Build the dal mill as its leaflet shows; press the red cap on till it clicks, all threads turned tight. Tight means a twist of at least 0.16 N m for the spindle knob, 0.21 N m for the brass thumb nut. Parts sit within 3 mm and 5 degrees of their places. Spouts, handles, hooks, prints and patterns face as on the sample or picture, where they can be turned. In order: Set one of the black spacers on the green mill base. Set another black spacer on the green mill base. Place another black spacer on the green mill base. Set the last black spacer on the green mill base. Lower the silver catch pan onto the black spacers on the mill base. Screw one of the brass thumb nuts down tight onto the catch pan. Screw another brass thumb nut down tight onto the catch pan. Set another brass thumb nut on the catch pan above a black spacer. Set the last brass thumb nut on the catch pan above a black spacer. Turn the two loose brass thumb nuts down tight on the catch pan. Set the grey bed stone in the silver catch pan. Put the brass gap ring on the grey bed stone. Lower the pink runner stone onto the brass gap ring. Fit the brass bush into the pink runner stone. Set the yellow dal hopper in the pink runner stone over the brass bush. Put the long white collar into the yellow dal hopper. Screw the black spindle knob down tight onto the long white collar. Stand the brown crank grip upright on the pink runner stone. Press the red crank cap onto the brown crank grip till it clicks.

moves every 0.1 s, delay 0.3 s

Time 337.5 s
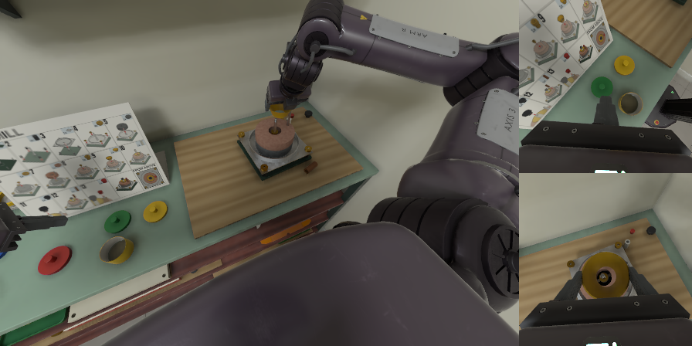C554 R518590382494582557599499512083e593531321 L378608292527587542584500445000e378544189 E473554

R502519499e500506502
R501509499
R500502499
hold
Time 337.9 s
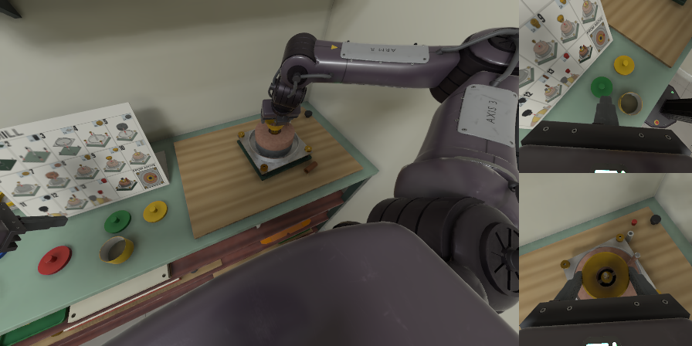C554 R517602383495582557600500508083e591533323 L378607292527587542584500445000e378544189 E473554

hold
hold
hold
hold
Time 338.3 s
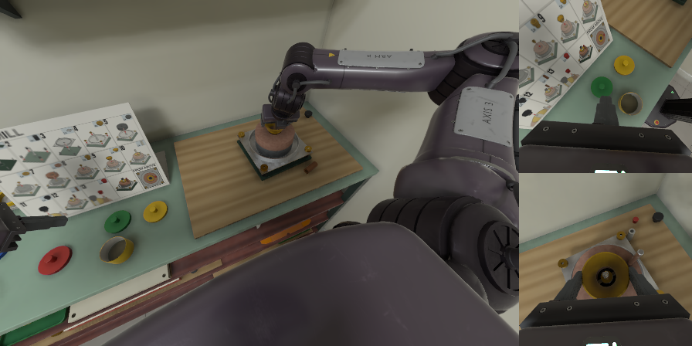C554 R517605383495582557600500509083e591533323 L378608292527587542584500445000e378544189 E473554

R502500499
hold
hold
R501499499
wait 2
R501500499
R501501499
R501502499
R501503499
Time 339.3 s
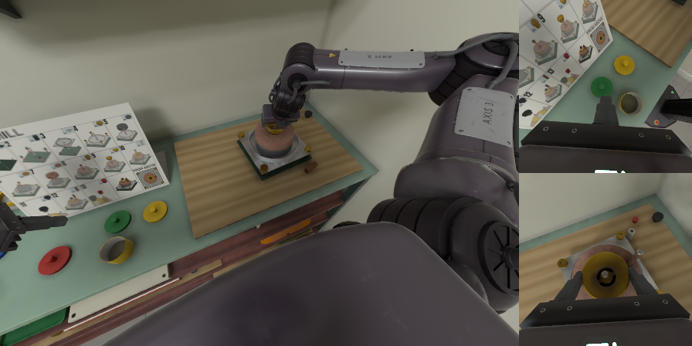C554 R518605383495582557600500509083e591534323 L378608292527587542584500445000e378544189 E473554

R501503499
R501502499
R501501499
hold
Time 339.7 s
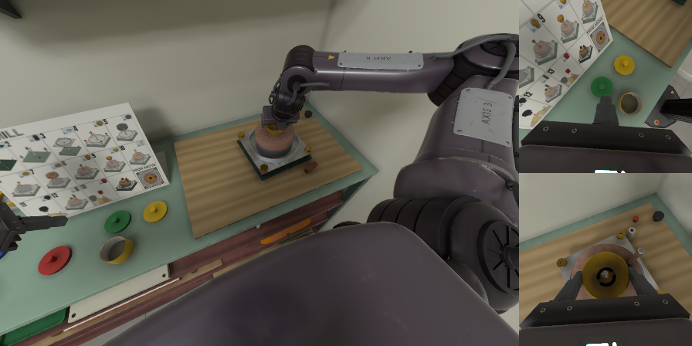C554 R518606382495582557600500509083e591534323 L378608292527587542584500445000e378544189 E473554

hold
R501500499
R501501499500500500516
R501501499
hold
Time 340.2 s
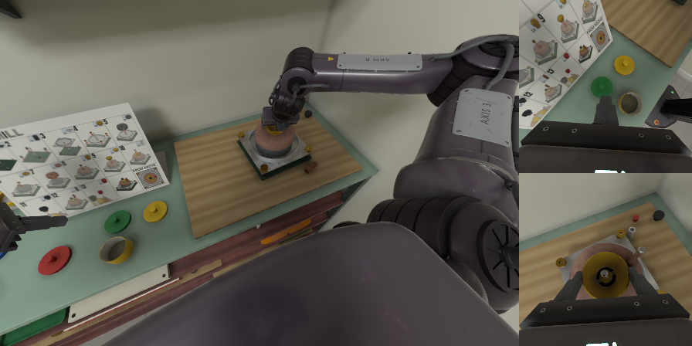C554 R518607382495582557600500509083e591534323 L378608292527587542584500445000e378544189 E473554

hold
hold
hold
R500494500
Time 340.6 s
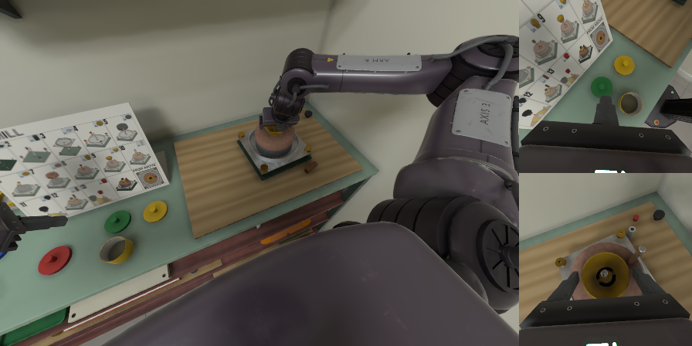C554 R518607382495582557600500509099e591534323 L378608292527587542584500445000e378544189 E473554

R501486500500499500460
R502476502500494500460
R503469505499489500460
R508466515499485500500
R513467526499483500500
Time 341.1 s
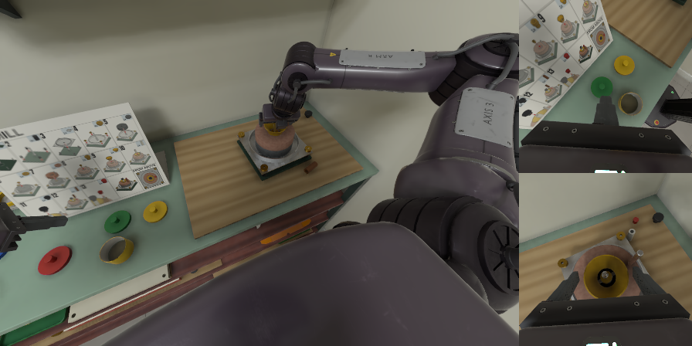C554 R518603383494582557599500511099e591534323 L378608292527587542584500445000e378544189 E473554

R517474533499482499460
R519482536499482499460
R518491535499483500466e498498501
R517500532499483500500e494497504
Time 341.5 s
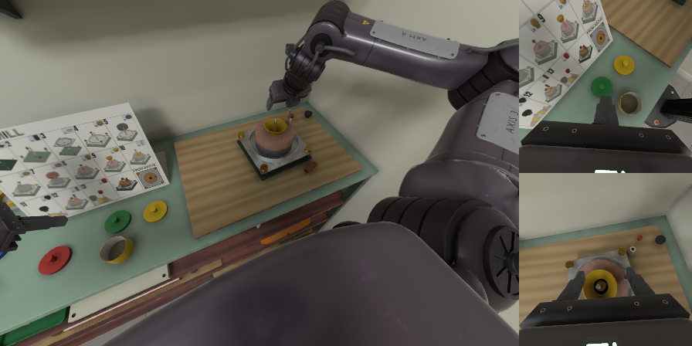C554 R522588394480584551593500537062e598534318 L378607292527587542584500445000e378544190 E473554

R516511528500482499500e492501507
R514523524500482499500e489503510
R512535521499483499500e486505512
R510542518500484499500e483508514
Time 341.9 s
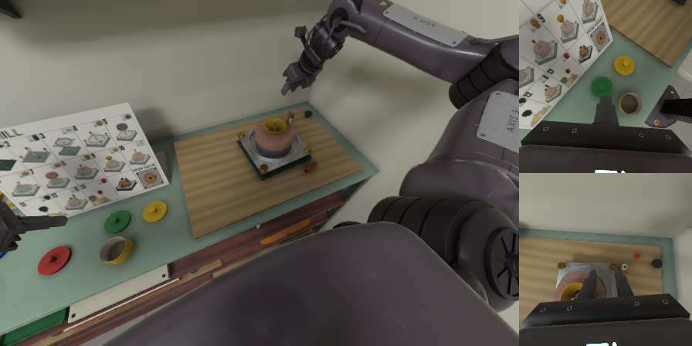C554 R529587407469585543582501558028e597533318 L378607292527587542584500445000e378544189 E473554

R509545515500483499500e479510516
R508545513500483499500
R506540510500485499500
R506533508500487499500
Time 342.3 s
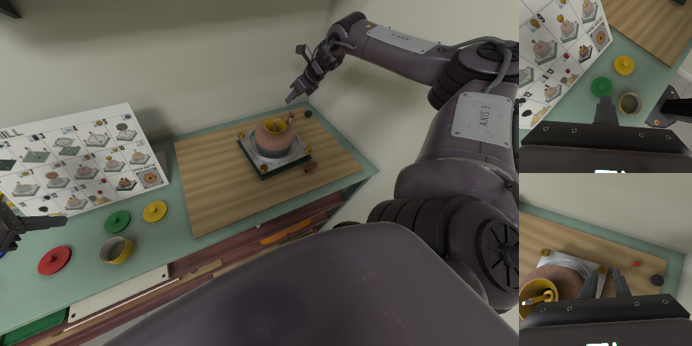C554 R535606417459586531561500579028e590537324 L378607292527587542584500445000e378544189 E473554

R504522505500491499500
R502513502500495500500
R501505500500498500500
R501500499
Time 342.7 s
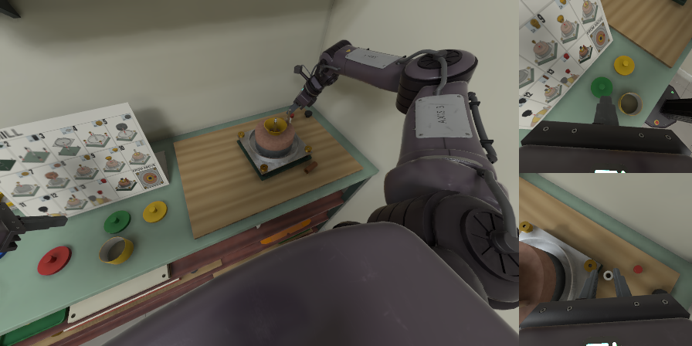C554 R537620421455587522545500589028e582541329 L378607291527587542584500445000e378544189 E473554

hold
hold
hold
hold
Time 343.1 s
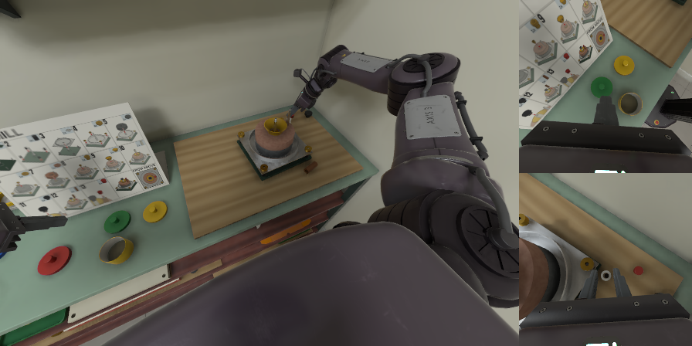C554 R537623422454587521542500591028e579543331 L378607291527587542584500445000e378544189 E473554

hold
hold
R500499498
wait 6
R500504499
R500509498
R500516498
R501520499
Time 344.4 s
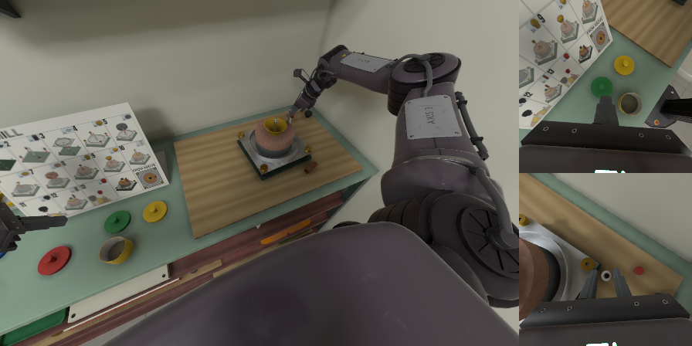C554 R537623422454587521542500591028e579543331 L378607291527587542584500445000e378544189 E473554

R501517498
R500511498
hold
R501500499
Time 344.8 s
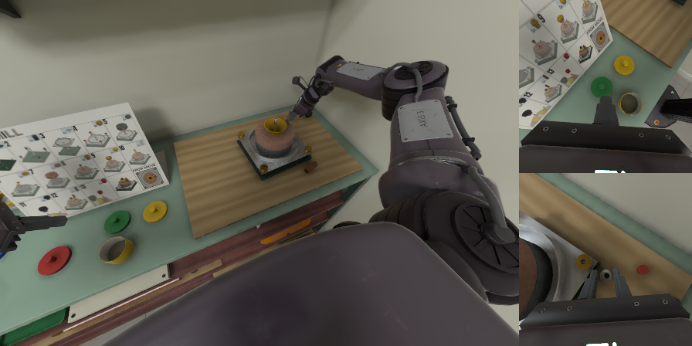C554 R537631421455587521542500591028e578546332 L378607291527587542584500445000e378544189 E473554

hold
R500499498500500500472
hold
R500499499
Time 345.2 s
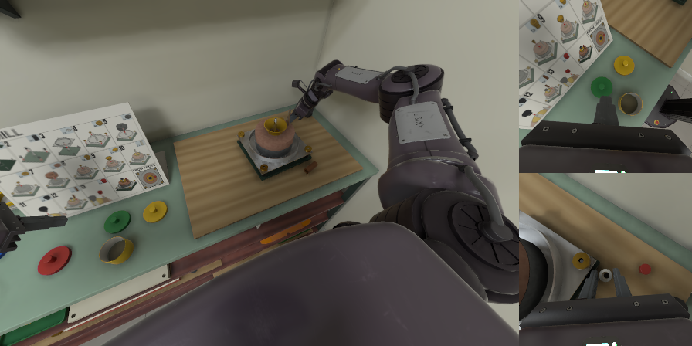C554 R537633422454587521542500591028e577548332 L378607291527587542584500445000e378544189 E473554

hold
hold
hold
hold
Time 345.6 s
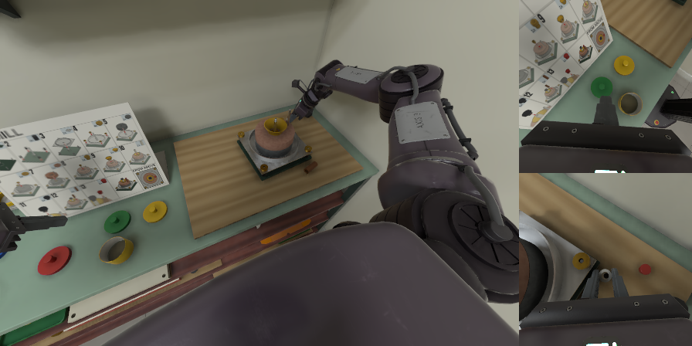C554 R537633422454587521542500591021e577548332 L378607291527587542584500445000e378544189 E473554

hold
R501493498
R501484498
R500470498501501500500
R499458497500502500500
R498450492500504500500
R496448487500505500500
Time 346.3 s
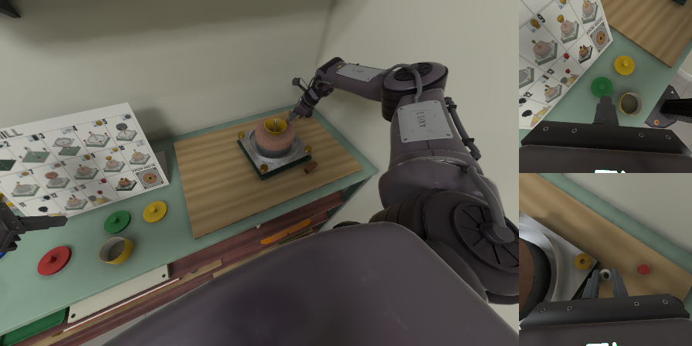C554 R537628421455587521542500591021e580544331 L378607291527587542584500445000e378544189 E473554

R495447484499504500500
R494448482499504500500
R493450480500504500500
R492452476500504500500
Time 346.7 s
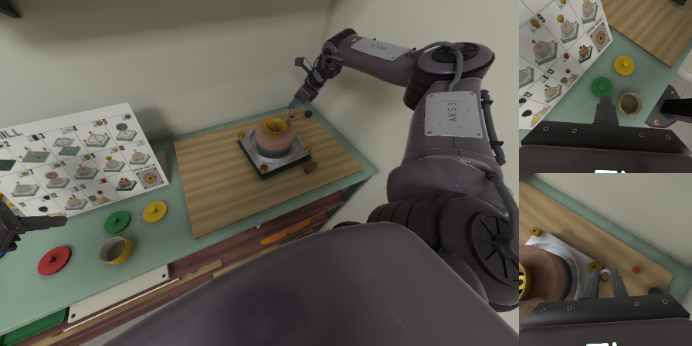C554 R536609419456586524547500588021e585537327 L378607291527587542584500445000e378544189 E473554

R489460468500505500500
R486471460499506500500e518495485
R484489455499506500500e519502485
R482506453500505500500
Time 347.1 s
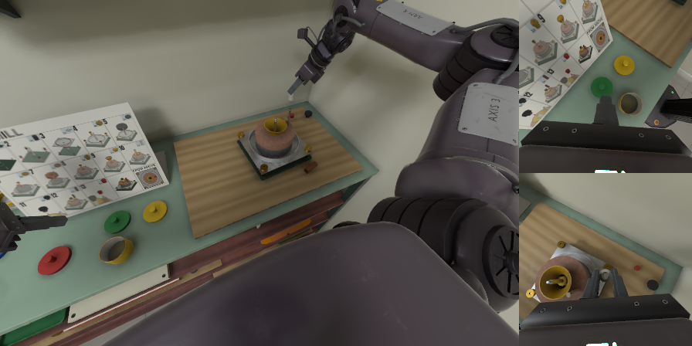C554 R533587410457586527553500585021e592530321 L378607292527587542584500445000e378544189 E473554

R484516456500505500500
R486519462499504500500
R490516473499502500500
R495510484
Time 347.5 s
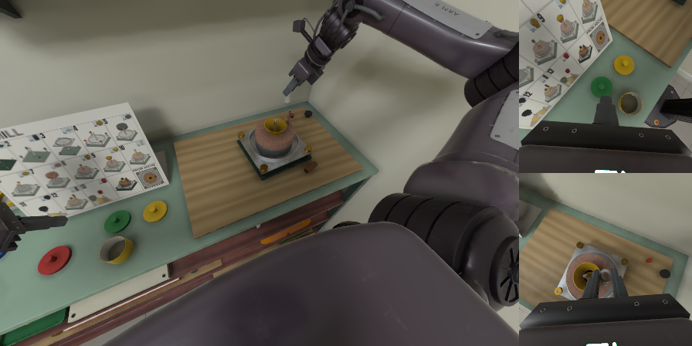C554 R525582389461586531561499579021e603534313 L378607292527587542584500445000e378544190 E473554

R498505492
R500501497
hold
hold
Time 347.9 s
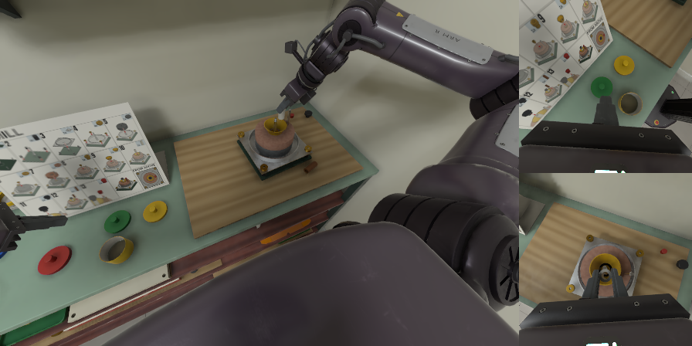C554 R521588380462587532564500577021e605536311 L378607292527587542584500445000e378543190 E473554

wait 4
R496500502
R492500506
R491500507500501500500
R492501506
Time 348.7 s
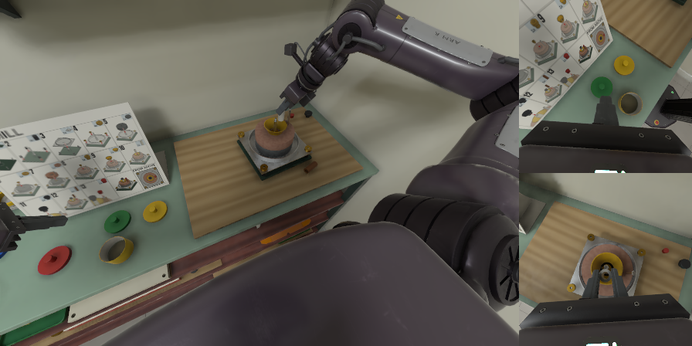C554 R521588379462587532564500577021e605537311 L378607292527587542584500445000e378544190 E473554

R496503503
R500506500
R501508499
R501507499
